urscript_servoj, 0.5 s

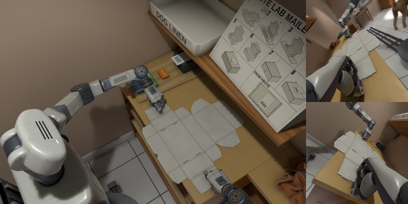R joints 51 61 -65 90 118 -56 -71, 518 -249 802, 4 20 -98, 19 96 21, 20, tips 17 22 107, 17 70 107, 6 43 74, -10 40 66, -22 39 60. L joints 51 40 -48 66 106 -82 -82, 578 225 802, -1 -20 -98, 6 98 -20, 20, tips 17 -22 107, 17 -70 107, 6 -43 74, -10 -40 66, -22 -39 60. Torso joints 639. Base. Camera 189 -404 1894, 30 50 -81, 79 -60 -8
servoj([0.8900, 1.0656, -1.1359, 1.5679, 2.0677, -0.9688, -1.2466]) # right
rq_move(203) # right
set_thumb([0.017, 0.022, 0.107]) # right
set_index([0.017, 0.070, 0.107]) # right
set_middle([0.006, 0.043, 0.074]) # right
set_ring([-0.010, 0.040, 0.066]) # right
set_little([-0.022, 0.039, 0.060]) # right
servoj([0.8879, 0.6976, -0.8324, 1.1525, 1.8510, -1.4241, -1.4346]) # left
rq_move(203) # left
set_thumb([0.017, -0.022, 0.107]) # left
set_index([0.017, -0.070, 0.107]) # left
set_middle([0.006, -0.043, 0.074]) # left
set_ring([-0.010, -0.040, 0.066]) # left
set_little([-0.022, -0.039, 0.060]) # left
set_torso([0.639])
set_base([0.000, 0.000, 0.0000])

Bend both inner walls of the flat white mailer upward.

servoj([0.9330, 1.0734, -1.1260, 1.6135, 2.0540, -0.9888, -1.1713]) # right
rq_move(241) # right
set_thumb([0.017, 0.026, 0.105]) # right
set_index([0.017, 0.071, 0.108]) # right
set_middle([0.006, 0.043, 0.075]) # right
set_ring([-0.010, 0.040, 0.067]) # right
set_little([-0.020, 0.039, 0.060]) # right
servoj([0.9226, 0.7205, -0.8516, 1.2180, 1.8751, -1.4203, -1.3633]) # left
rq_move(239) # left
set_thumb([0.017, -0.025, 0.106]) # left
set_ring([-0.010, -0.040, 0.067]) # left
set_little([-0.021, -0.039, 0.060]) # left
set_torso([0.638])
set_base([0.000, 0.000, 0.0001])
